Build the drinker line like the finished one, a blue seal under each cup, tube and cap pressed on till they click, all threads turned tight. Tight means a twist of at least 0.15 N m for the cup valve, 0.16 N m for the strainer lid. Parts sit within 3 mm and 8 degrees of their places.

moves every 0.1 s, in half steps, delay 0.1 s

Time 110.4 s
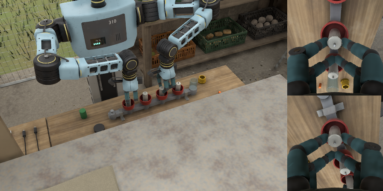C546 R477728464500600500512500599017t518483630i519516631m481504626r481494627e405660439 L517727481500600500481500598017t518516630i519483631m481495626r481505627e566655536

R492496486500604498500 L494498482500606500500
R494496492500566498500 L494498490500566500500
R496498496500532500500 L494498496500532500500
L496498500
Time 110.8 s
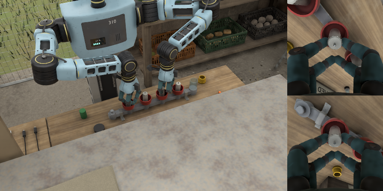C546 R476728461500600500564500577017t518483630i519516631m481504626r481494627e404660438 L517727478500600500538500592017t518516630i519483631m481495626r481505627e566655534

hold
hold
Rt501518493i500471486m500482490r500518490 Lt500482492i500529485m500517490r500483489
R498496500500498500500t500506498i500490496m500494497r500506497 L496498502500496500500t500494498i500511496m500506497r500494497
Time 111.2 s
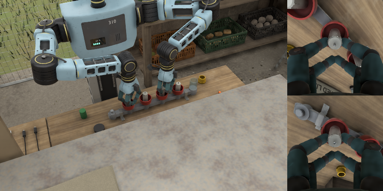C546 R476728461500600500566500575017t518483630i519516631m481504626r481494627e404660438 L517727478500600500540500591017t518516630i519483631m481495626r481505627e566655534

R498496502500494500500t500499500i500501500m500501500r500499500 L496498502500492500500t500501500i500499500m500499500r500501500
R500498502500486500500t500497500i500503500m500503500r500497500 L498498504500486500500t500503500i500497500m500497500r500503500e498494498
R500498504500470500500t500496500i500504500m500505500r500496500 L498498508500470500500t500504500i500495500m500495500r500504500
R502498508500448500500 L498498510500448500500t500506500i500494500m500489502r500511502
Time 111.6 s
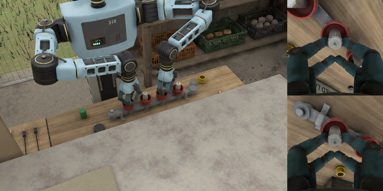C546 R476727461500600500562500579023t518480630i519519631m481507627r481491627e404660438 L517727478500600500535500594023t518519631i519480631m481492627r481508627e566654534

R502498514500414500500i500503500m500506501r500494501 L498498516500412500500m500488503r500512503
R502500518498382500500m500510502r500491502 L496498522500382500500t500502500i500499500m500489503r500511503
R500500522498362500500t500499501i500502500m500511503r500490503 L492500524500362500500m500493502r500508502e502500514
R496500524500354500500m500509503r500492503 L486500524500354500500m500495502e502500510
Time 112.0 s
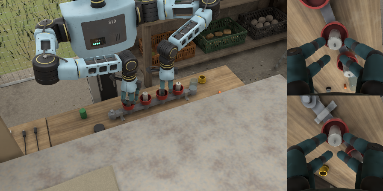C546 R477727464500600500513500599028t518478630i519522631m481515628r481484629e406660439 L517727481500600500482500598032t518524631i519476631m481480629r481519630e566655537

R490498522500352500500m500506502r500494502 L482498520500352500500r500503501e498496500
R486498520500352500500m500504501 L478498516500350500500
R482500516500352500500 L476498512500350500500
R480500514500352500500 L472500508500350500500
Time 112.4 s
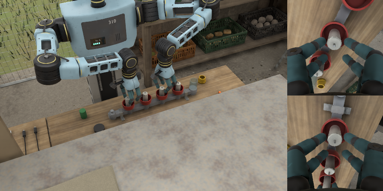C546 R476727467500600500431500573030t518477631i519523631m481522631r481478631e406660439 L514727484500600500412500548031t518523631i519476631m481477631r481523631e566655537

R476500508500352500500 L472500502500352500500e492494472
R476498504500352500500 L472500496500352500500e489490466
R476500498500352500500 L476498490500352500500
R476500494500352500500 L478498484500350500500
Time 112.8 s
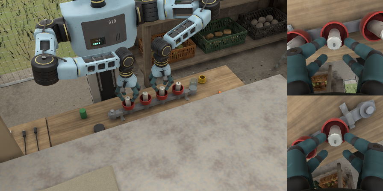C546 R472727468500600500400500493030t518477631i519523631m481523631r481477631e403660438 L510727484500600500407500463031t518523631i519476631m481477631r481523631e565654532

R478500490500352500500 L482498480500350500500
R482498488500352500500 L486498478500350500500e489492470
R486498484500352500500e484494498 L492498478500352500500
R490498480500354500500 L498498476500352500500
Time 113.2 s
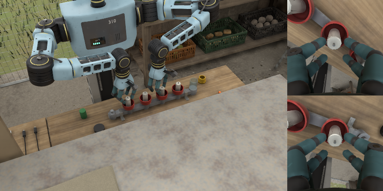C546 R469727467500600500443500418030t518477631i519523631m481523631r481477631e399660437 L507727481500600500471500404031t518523631i519476631m481477631r481523631e564653527

R494500480500352500500 L504498478500352500500
R500500480500352500500 L508500478500350500500
R504500480500352500500 L514500482500350498500
R508498482500352500500 L518500486500350498500e500498500
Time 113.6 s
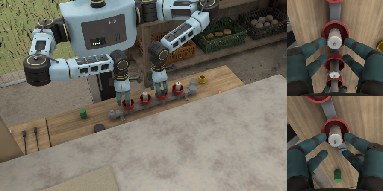C546 R468727463500600500527500404030t518477631i519523631m481523631r481477631e397660437 L508727477500600500557500418031t518523631i519476631m481477631r481523631e563654526

R512498484498352500500 L522498490500352500500e500496506
R516498488498356500500 L522498494498356500500
R516500494500372500500 L520498500500372500500
R514500498500396500500 L516500504500394500500
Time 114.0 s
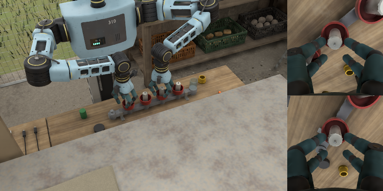C546 R471727460500600500591500459030t518477631i519523631m481523631r481477631e399660437 L512727475500600500600500491031t518523631i519476631m481477631r481523631e564653528

R508500500500434500500 L510500504500432500500
hold
R498498500500490500500
L498498500
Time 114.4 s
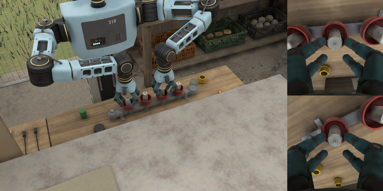C546 R472727460500600500600500495030t518477631i519523631m481523631r481477631e400661438 L514727475500600500596500529031t518523631i519476631m481477631r481523631e564654529

hold
Rt500505500i500495500m500495500r500505500 Lt500495500i500506500m500505500r500495500
Rm500491500 Lt500491500i500510500
Rt500505500i500495500m500496500 L498498502500502500500t500496500i500505500m500505500r500495500
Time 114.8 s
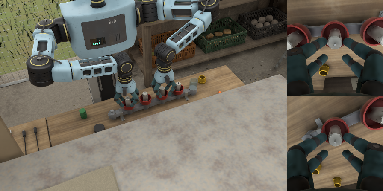C546 R472727460500600500600500496024t518480631i519520631m481519631r481480631e400661438 L514727475500600500596500529022t518519631i519480631m481480631r481520631e564654529

R498500502500502498500t500505500i500495500m500496500r500505500 Lt500496500i500499500m500505500r500495500
Rt500501500i500499500m500497500r500505500 L498500502500504498500t500501500i500499500m500505500r500495500
R498500502500506500500t500509496i500486495m500487495r500513495 L496500502500506498500t500495499i500510497m500507498r500493498
R496500502500512500500t500518492i500473487m500475488r500524488 L494500500500512500500t500486494i500525490m500519491r500481491
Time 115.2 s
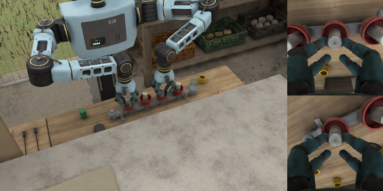C546 R472727460500600500600500495020t518482631i519518631m481513630r481487630e400661438 L514727475500600500596500527021t518518631i519481631m481486631r481514631e564654529

R494500502500530500500t500525487i500464478m500468480r500531480 L492498500500528500500t500477489i500535481m500529482r500471482
R490498502500550500500t500522489i500468482m500480487r500520487 L490498500500550500500t500476487i500536478m500527482r500473482
R486498506500586500500t500515494i500476489m500489494r500511494e492492498 L484498502500586500500t500475487i500537478m500523485r500477485e494494486
R482498508500618500500 L478498504500618500500t500476488m500522486r500478486e494492484
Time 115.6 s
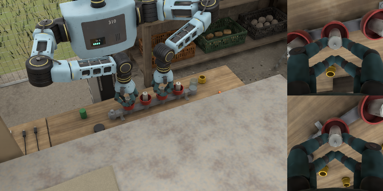C546 R471728460500600500595500468017t518484630i519517631m481505626r481494627e399661437 L512727475500600500600500500017t518516630i519483631m481495626r481505626e564654528

R482498514500638500500t500513495i500480491m500493496r500507496 L474498508500638500500e494494484
R482498516500646500500t500515494i500476489m500489494r500511494 L476498512500646500500e494498486
R486498520500648500500t500518493i500473487m500486492r500515492 L478498518500648500500e498500494
R490498522500648500500t500520491i500470484m500482490r500518490 L482498522500650500500
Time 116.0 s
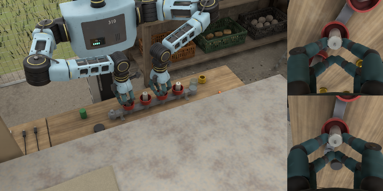C546 R468728462500600500539500408018t518483630i519517631m481505627r481494627e397660437 L508728476500600500567500425017t518516630i519483631m481495626r481505626e563653526

R496498524500648500500t500522489i500467481m500480487r500521487 L488498524500650500500
R500498524500648500500t500523488i500465479m500478485r500522485 L492498526500650500500e504498512
R506498522500648500500r500522486 L498498526500648500500
R510498520500648500500 L504498526500648500500
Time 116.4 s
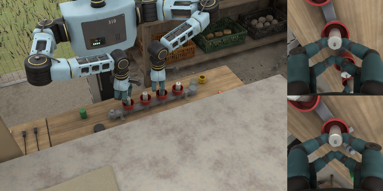C546 R469728466500600500453500412017t518484630i519517631m481505626r481495627e399660438 L507728480500600500483500401017t518516630i519483631m481495626r481505626e564653528

R512498516500648498500 L510498522500648500500
R516498514500648498500 L514498520498650500500e509502530
R518498508500648498500 L518498516498650500500e509498532
R518498504500650500500e518494504 L520498512498650500500
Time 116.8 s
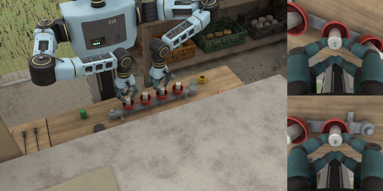C546 R472728468500600500402500480017t518484630i519517630m481505626r481495627e403661438 L509728484500600500413500451017t518516630i519483631m481495626r481505626e565654533

R518498500500650500500 L522498506500648500500
R518498496500648500500 L522498500500648500500
R516498490500648498500 L522498494500648500500
R512498486500648498500 L520498490500648500500e504500512
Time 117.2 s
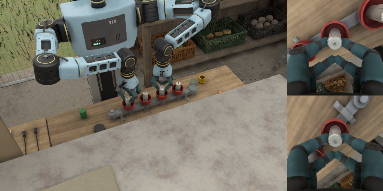C546 R475728467500600500423500564017t518484630i519517630m481505626r481495627e406660439 L514728485500600500407500537017t518516630i519483631m481495626r481505626e566655537

R510498484500648498500 L516498484500650500500e502496502
R506498482500648500500 L512498480500650500500e500494494
R500498480500648500500 L508498478500650500500e498496488
R496498480500646500500 L502498478500646500500e496496482
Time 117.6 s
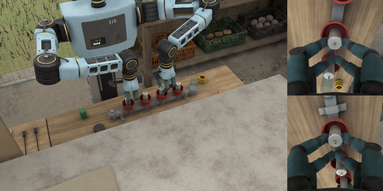C546 R477728464500600500501500600017t518484630i519517630m481505626r481495627e406660439 L517728481500600500470500595017t518516630i519483631m481495626r481505626e566655537

R494498484498628500500 L498498480500628500500e496496480
R492498488498604500500 L494498484500606500500e496498480
R494496494498566500500 L494498490500568500500e496498484
R496496498500534500500
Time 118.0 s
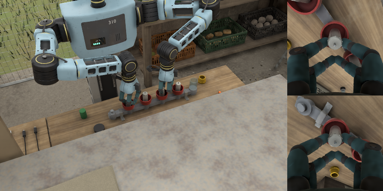C546 R476728461500600500562500579017t518484630i519517630m481505626r481495627e404660438 L517728478500600500536500593017t518516630i519483631m481495626r481505626e566654534

hold
hold
hold
Rt501517493i499473486m500483490r500517490 Lt501482492i500530485m500517490r500483490
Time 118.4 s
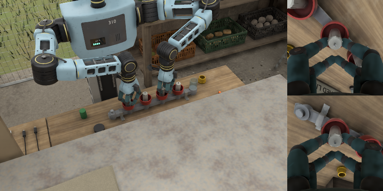C546 R476728461500600500566500575017t518484630i519517630m481505626r481495627e404660438 L517728478500600500540500592017t518516630i519483631m481495626r481505626e566654534

R500496502500496500500t500506498i500490496m500494497r500506497 L496498502500496500500t500494498i500511496m500506497r500494497
R500498502500492500500t500499500i500501500m500501500r500499500 L498498504500492500500t500501500i500499500m500499500r500501500
R500498504500486500500t500497500i500503500m500503500r500497500 L498498504500486500500t500503500i500497500m500497500r500503500
R500498504500470500500t500496500i500505500m500505500r500495500 L498498508500470500500t500504500i500495500m500495500r500505500
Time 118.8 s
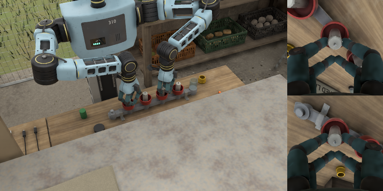C546 R476728461500600500563500578022t518481631i519519631m481507627r481492627e404660438 L517728478500600500537500593022t518518630i519480631m481493627r481507627e566654534

R502498508500448500500t500495500i500506500m500511502r500489502 L498498510500448500500t500507500i500495499m500489502r500511502
R502498514500414500500t500495500i500503500m500513503r500488503 L498498516500414500500t500504500m500488503r500512503
R502500518500382498500t500499500m500511503r500489503 L496498520500384500500i500499500m500489503r500511503e502502512
R498500522500362498500m500508502r500493502 L492500524500366500500t500500501m500493502r500507502e502500512
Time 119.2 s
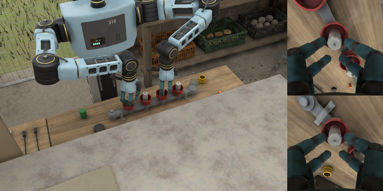C546 R477728463500600500523500597031t518476631i519523631m481518629r481481630e405660439 L517728480500600500493500600031t518523630i519476631m481482629r481519629e566655536

R494500522500354500500 L488500524500358500500m500495502r500505502e500498508
R490500522498352500500m500503501r500498501 L482498520500356500500m500497501
R486500520498352500500t500500501 L478498516500356500500
R482498516500352500500 L476498512500356500500
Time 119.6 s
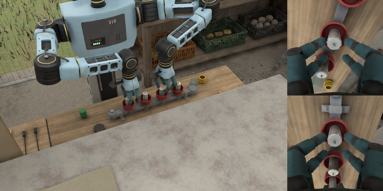C546 R476728467500600500440500580030t518477631i519523631m481523631r481477631e406660439 L515728484500600500420500560031t518523631i519477631m481477631r481523631e566655537

R478498514500352500500r500499500 L474500508500356500500e496496482
R476498508500352500500 L472498502500356500500e496492478
R476500504500352500500 L472498496500354500500e494492472
R476500498500352500500 L474498492500354500500e494494472
